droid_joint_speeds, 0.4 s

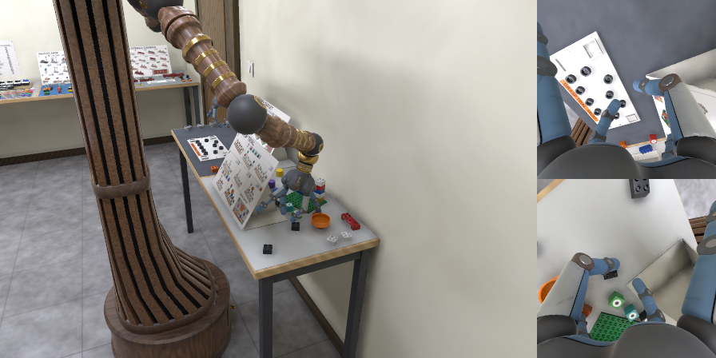R joints 71 54 -120 88 60 -82 -66, 448 -390 63, -33 -5 -94, -16 99 0, 40, tips 0 -30 179, 146 0 158, 0 30 179, -147 0 156. L joints 81 75 -131 94 68 -52 -131, 484 551 119, 0 0 -100, 92 38 0, 40, tips 0 30 179, 146 0 157, 0 -30 178, -146 0 157. Torso joints 614. Base. Camera -114 -1546 864, 34 82 -45, 92 -38 0

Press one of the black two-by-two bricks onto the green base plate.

[0.01, 0.05, 0.01, 0.11, 0.02, -0.05, 0.00, 0.78, 0.000, -0.007, 0.000, 0.000, 0.000, 0.000, 0.000, 0.004, 0.000, 0.008, 0.000, 0.006, 0.00, 0.00, 0.00, 0.00, 0.00, 0.00, 0.00, 0.79, 0.000, 0.000, 0.000, 0.000, 0.000, 0.000, 0.000, 0.000, 0.000, 0.000, 0.000, 0.000, 0.000, 0.000, 0.000, 0.000]
